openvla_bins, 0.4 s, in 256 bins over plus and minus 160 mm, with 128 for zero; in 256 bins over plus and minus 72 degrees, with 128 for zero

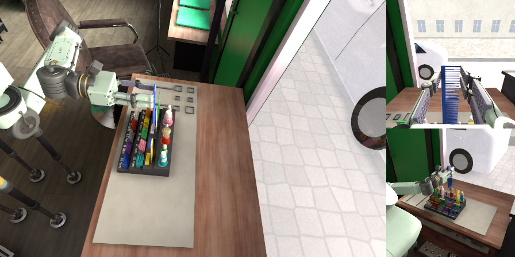R -126 -97 599, 99 11 11, -2 82 -57, 40. Base. Camera 798, 16 -56 -81

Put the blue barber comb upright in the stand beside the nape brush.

124 142 149 128 128 128 71 128 128 128
